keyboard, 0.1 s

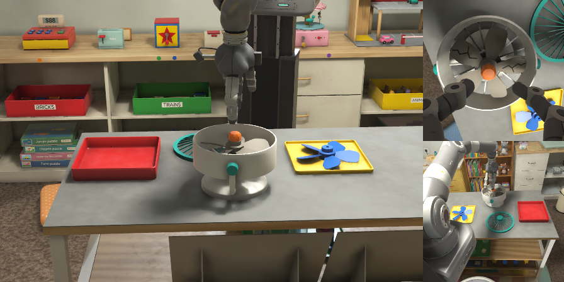R 56 530 1515, 1 100 6, 17 -6 98, 57, tips 0 -41 176, 30 125 157, 0 39 178, -30 125 157. Base. Camera 747, 0 38 93, 100 1 0

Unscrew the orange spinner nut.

-
